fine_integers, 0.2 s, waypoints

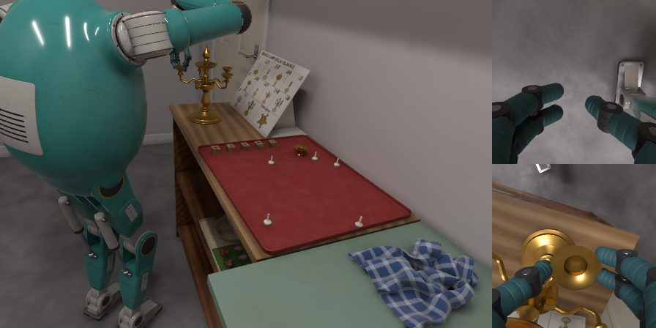R 425 -36 1038, 0 2 -100, 37 93 2, 39, tips 0 -29 146, 12 27 147, -12 28 147. L 131 330 428, 1 0 -100, 0 -100 0, 20, tips 0 19 146, 12 -18 147, -12 -18 147. Base. Camera -640 -818 1314, 81 35 -48, 43 -90 8
42546,-3561,103761,-5981,-30805,-296,3894,0,-2856,14554,1151,2742,14713,-1151,2754,14673,13149,32956,42810,-31384,-22,-175,1993,0,1935,14554,1152,-1768,14679,-1152,-1768,14679,0,0,0

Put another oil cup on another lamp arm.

42523,-3577,103508,-5986,-30807,-308,2415,0,-2121,14383,1152,2106,14599,-1151,2206,14572,13147,32961,42812,-31382,-23,-176,2030,0,1931,14516,1152,-1791,14680,-1151,-1792,14680,7,-9,0
